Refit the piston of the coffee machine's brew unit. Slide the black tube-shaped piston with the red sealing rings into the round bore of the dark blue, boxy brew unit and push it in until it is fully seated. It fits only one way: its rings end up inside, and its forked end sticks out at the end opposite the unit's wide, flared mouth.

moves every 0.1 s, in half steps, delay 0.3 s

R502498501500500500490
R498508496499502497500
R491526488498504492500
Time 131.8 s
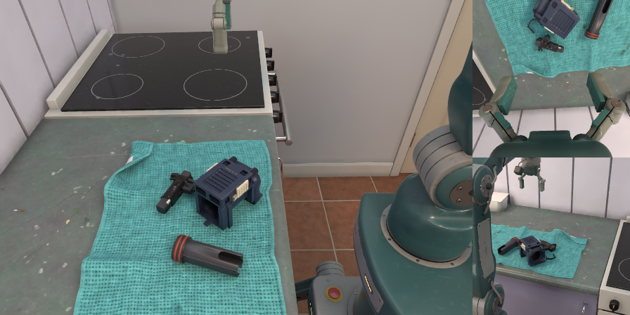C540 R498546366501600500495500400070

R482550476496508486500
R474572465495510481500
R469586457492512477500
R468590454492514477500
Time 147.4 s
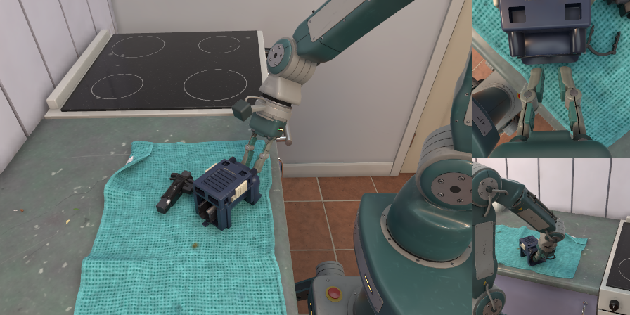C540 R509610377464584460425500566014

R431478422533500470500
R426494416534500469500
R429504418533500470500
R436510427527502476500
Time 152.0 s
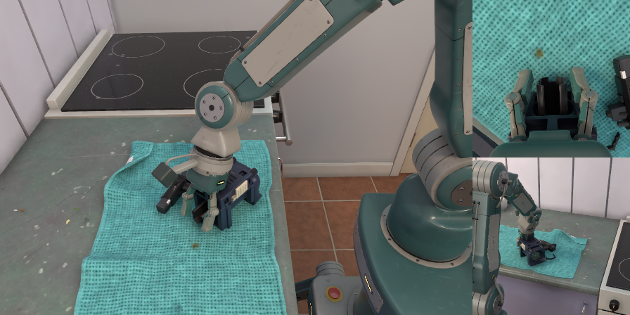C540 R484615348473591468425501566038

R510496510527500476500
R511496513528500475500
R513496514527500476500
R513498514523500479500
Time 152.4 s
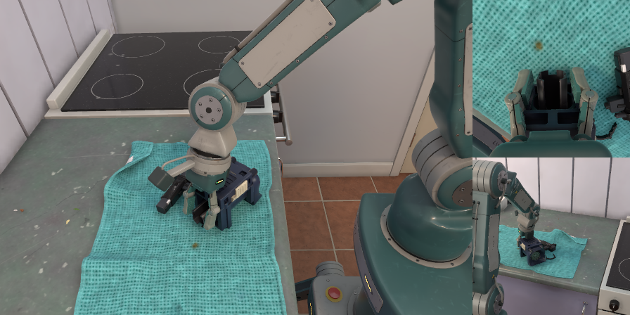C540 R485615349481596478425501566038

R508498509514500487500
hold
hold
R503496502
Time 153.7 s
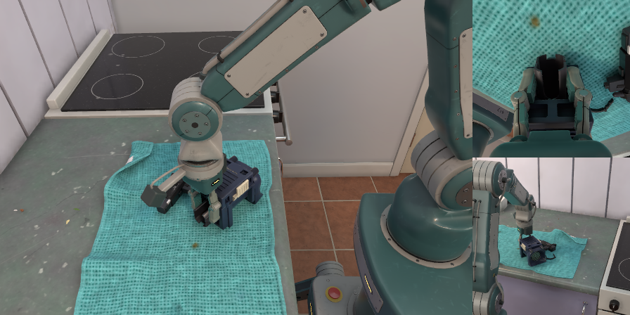C540 R487615352499600497425501566029

R492502491472500525500
R491502488469500526500
R491502488468500528500
R493500492476500523500
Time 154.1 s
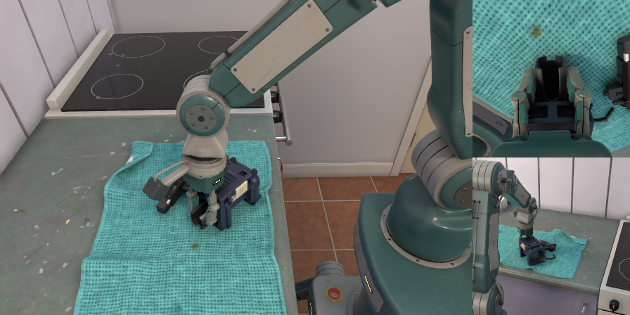C540 R486615350489598487425500566029

R498500496485500514500
R499502497491500508510
R500504500494500506509
R500504500
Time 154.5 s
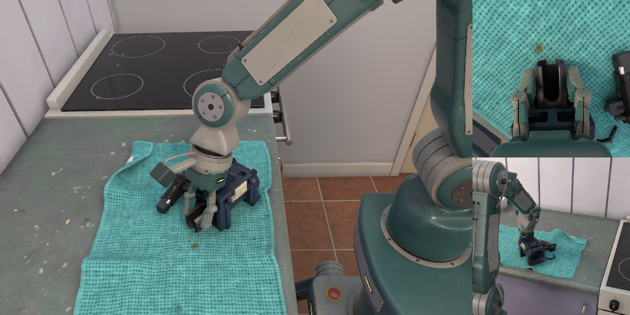C540 R484614348475592471425500566029

R502498501496500502500
R503494502505500496500
R508494507515500486500
R510494510523500479500
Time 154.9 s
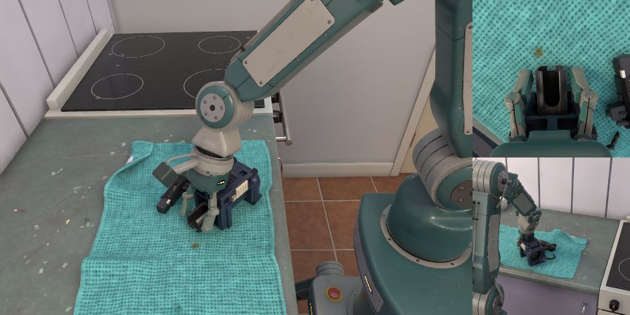C540 R484615348473591469425500566038

R509496512528500475500
R511496513527500476500
R513498514526500478500
R512496511519500483500
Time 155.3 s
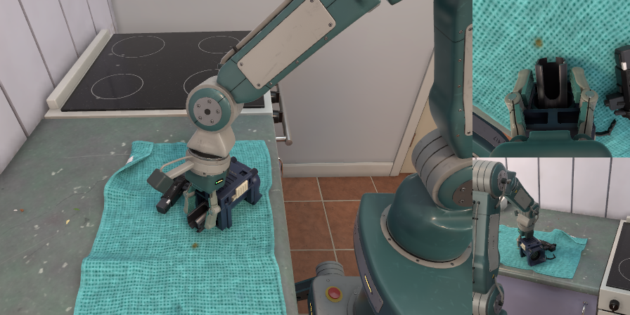C540 R485615349484597480425501566038

R508496507509500492500
hold
hold
R502498501500500500490
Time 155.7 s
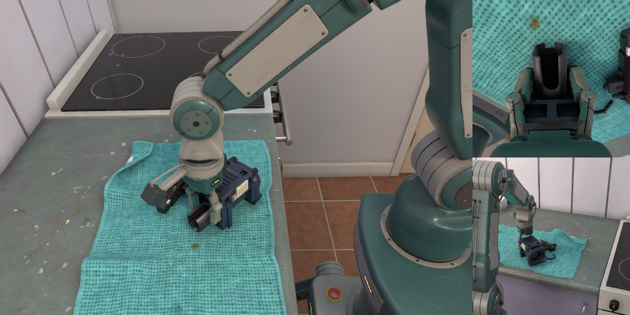C540 R487615351498600496425501566038

R502498501500500500490
R501496503500500500465
hold
R503496502
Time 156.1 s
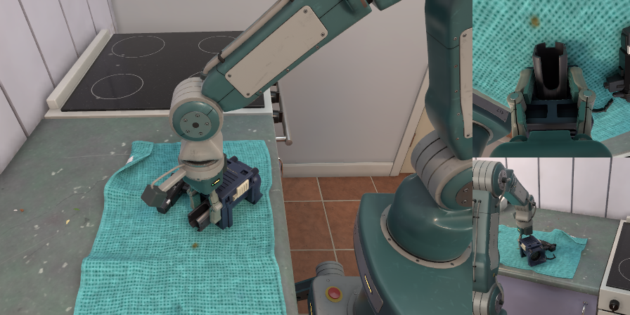C540 R487615352498600497425500566030

hold
R502498501499500502500
R496500495490500510500
R492500491478500518500
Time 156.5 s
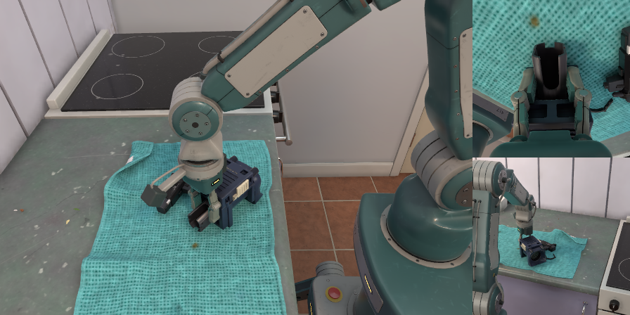C540 R487615352498600497425501566029

R493502489473500524500
R493502489471500527500
R493502489468500528500
R492502491469500526500
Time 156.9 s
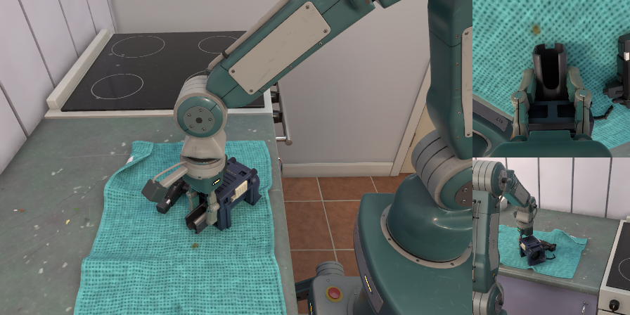C540 R486615350491599489425501566029

R494502494478500518500
R498502496490500510510
R499504497494500506509
hold
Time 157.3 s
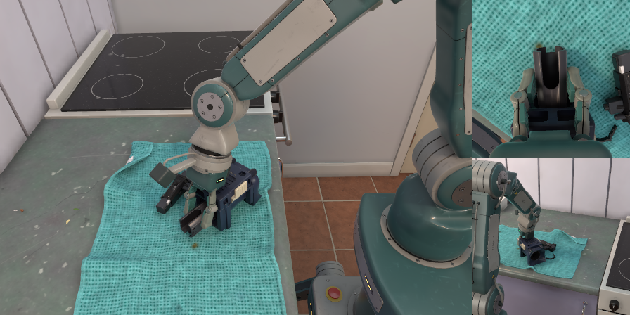C540 R485614348477593472425501566029

hold
R503496502500500500500
R506496506509500492500
R508494509520500481500
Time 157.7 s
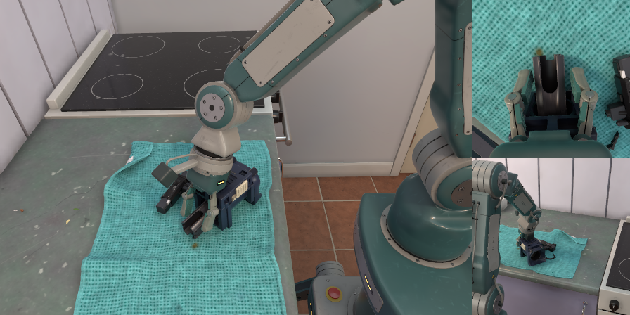C540 R484615348473591469425500566038

R510494510527500476500
R512496511528500475500
R511496513527500476500
R511496513522500481500
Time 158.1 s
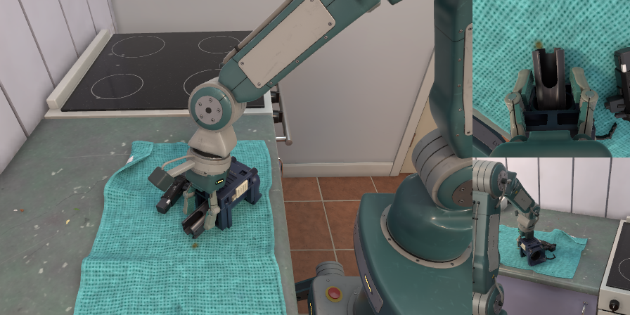C540 R485615349482596478425501566038

R508496509514500487500
R506498506
hold
hold
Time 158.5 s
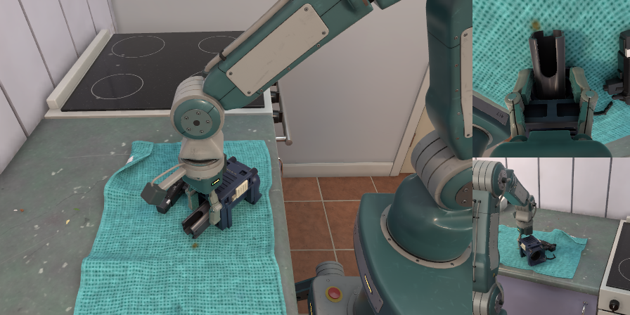C540 R487615351497600496425501566038

hold
R502498504500500500490
R502498504500500500490
R503496502500500500490
R502496501499500502490
R502496501499500502490
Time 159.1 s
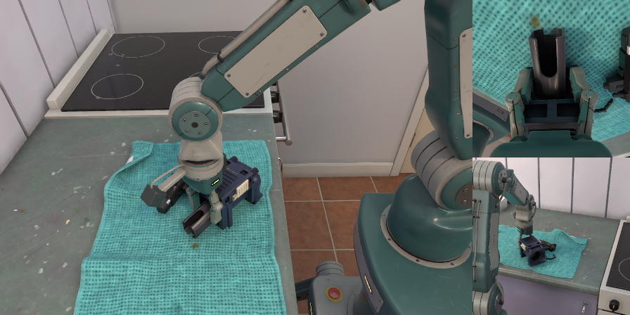C540 R487615352498600497425501566037

R502496501500500500490
R499498497494500506500
R493500492482500515500
R493502489474500522500
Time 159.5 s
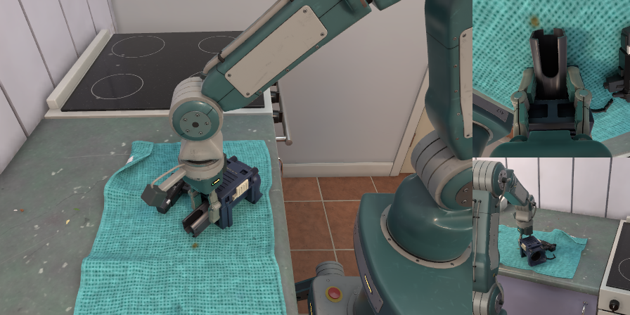C540 R487615352498600497425501566029

R493504489471500527500
R493504492475500525500
R496506495482500515500
hold
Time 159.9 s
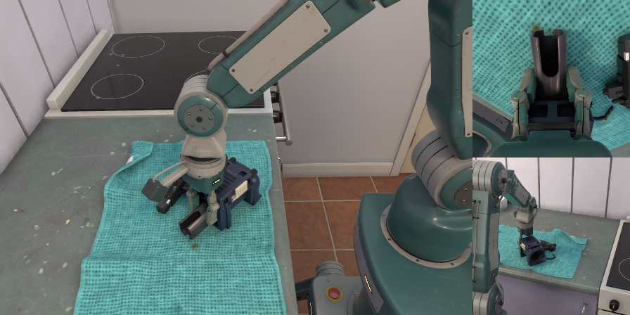C540 R486615350490599488425501566029

hold
R500506500497500501500
R503506502505500496517
R503506502
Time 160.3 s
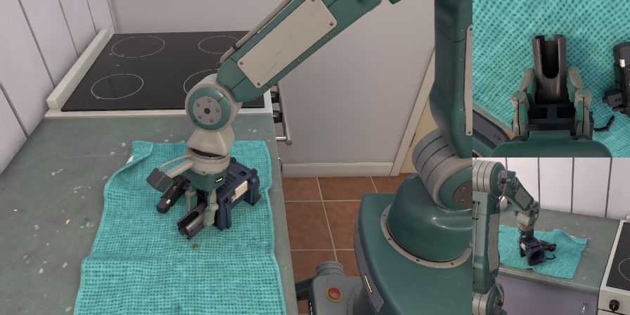C540 R485614350482596480425500566029

hold
hold
R502494501500500500503
R499480497502500497500
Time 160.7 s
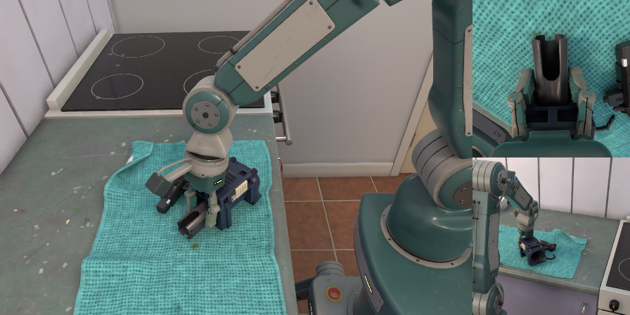C540 R486615350485597482425500566042

R497464494505500496511
R493448492507500495500
R493438492508500493500
R494430494509500492500
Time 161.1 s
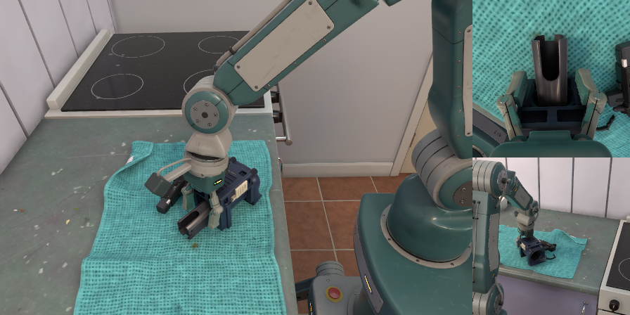C540 R485614349486597482425501566049

R496430495508500493500
R498444496506500494500
R499460497
R500480500501500498500
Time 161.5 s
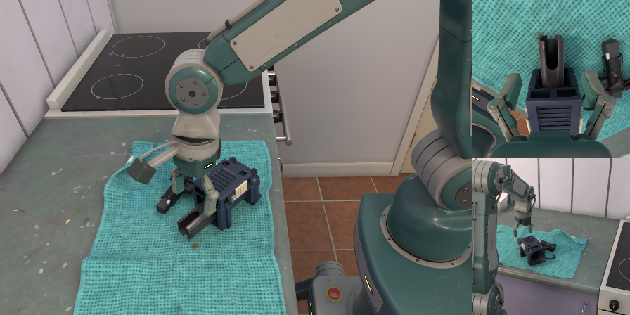C540 R484602347490599489425500566060

hold
hold
hold
hold
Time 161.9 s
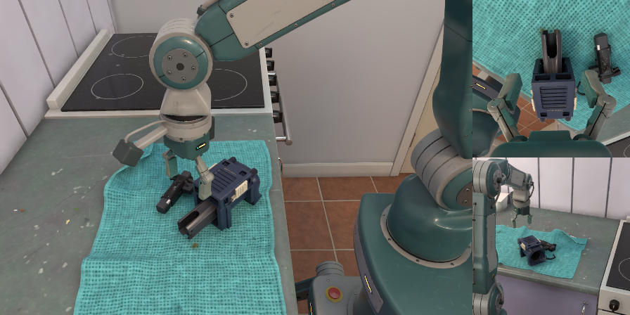C540 R483593346493599492425500566060

hold
hold
hold
hold
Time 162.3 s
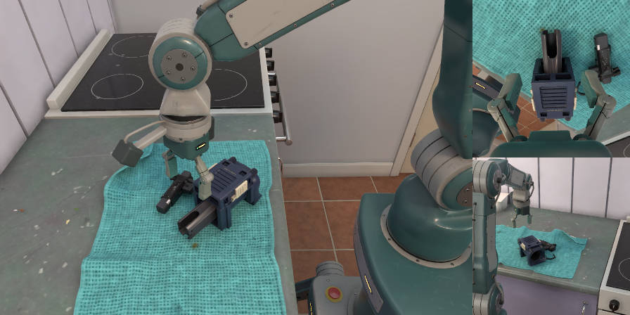C540 R483594346493599492425500566060

hold
hold
hold
hold
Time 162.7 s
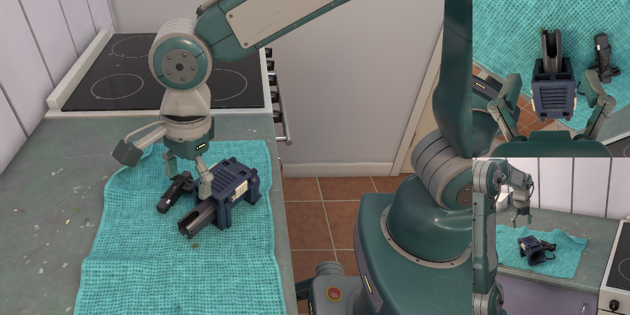C540 R483594346493599492425500566060

done
